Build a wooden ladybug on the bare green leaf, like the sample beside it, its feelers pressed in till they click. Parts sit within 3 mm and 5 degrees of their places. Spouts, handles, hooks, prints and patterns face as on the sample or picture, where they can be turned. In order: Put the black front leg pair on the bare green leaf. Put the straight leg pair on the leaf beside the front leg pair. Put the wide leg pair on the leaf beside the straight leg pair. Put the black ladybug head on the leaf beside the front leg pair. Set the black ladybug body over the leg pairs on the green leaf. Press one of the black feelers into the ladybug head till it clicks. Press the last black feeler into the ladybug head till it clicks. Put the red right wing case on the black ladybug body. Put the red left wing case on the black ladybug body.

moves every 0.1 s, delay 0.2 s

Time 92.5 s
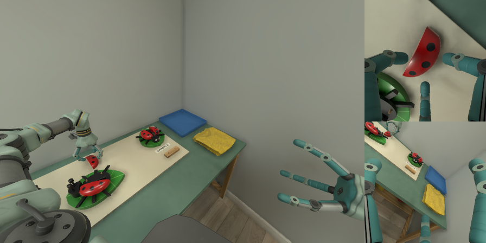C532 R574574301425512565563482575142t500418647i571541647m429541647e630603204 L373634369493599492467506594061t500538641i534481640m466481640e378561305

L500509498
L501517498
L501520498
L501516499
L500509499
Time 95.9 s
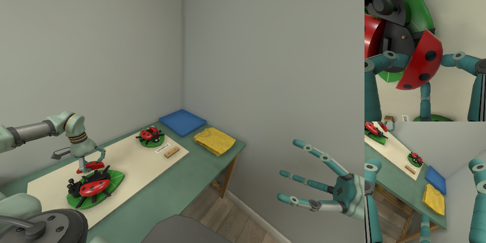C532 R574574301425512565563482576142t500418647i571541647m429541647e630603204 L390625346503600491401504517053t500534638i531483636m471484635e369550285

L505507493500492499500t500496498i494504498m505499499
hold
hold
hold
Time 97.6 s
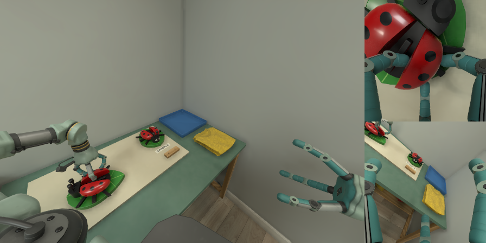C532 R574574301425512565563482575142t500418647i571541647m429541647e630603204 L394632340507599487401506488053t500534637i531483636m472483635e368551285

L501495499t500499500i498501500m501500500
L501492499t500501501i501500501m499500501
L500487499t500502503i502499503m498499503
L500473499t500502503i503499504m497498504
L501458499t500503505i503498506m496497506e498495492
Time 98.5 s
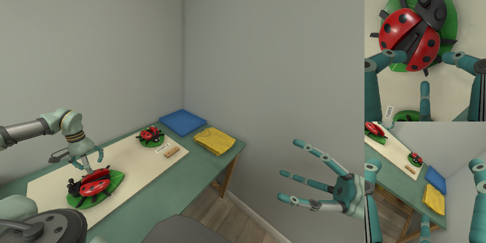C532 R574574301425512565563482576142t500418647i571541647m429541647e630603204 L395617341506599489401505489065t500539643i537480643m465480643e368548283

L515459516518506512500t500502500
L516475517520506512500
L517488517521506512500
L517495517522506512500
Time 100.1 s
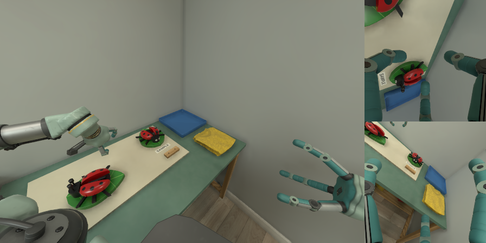C532 R574574301425512565563482575142t500418647i571541647m429541647e630603204 L410597357476581554404471500068t500542644i537479644m464479644e368546283

hold
hold
hold
hold
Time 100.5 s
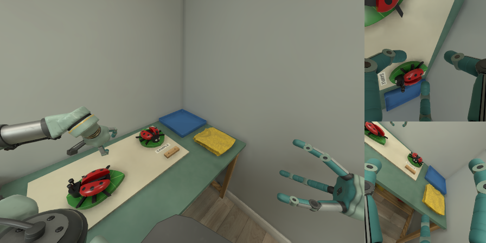C532 R574574301425512565563482575142t500418647i571541647m429541647e630603204 L410597357476581554404471500068t500542644i537479644m464479644e368546283

hold
hold
hold
hold
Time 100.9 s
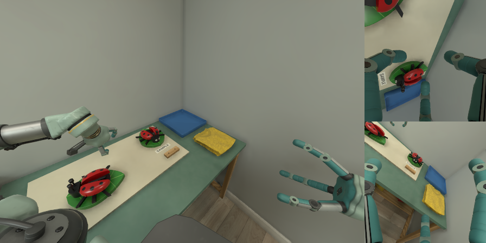C532 R574574301425512565563482575142t500418647i571541647m429541647e630603204 L410597357476581554404471500068t500542644i537479644m464479644e368546283

done
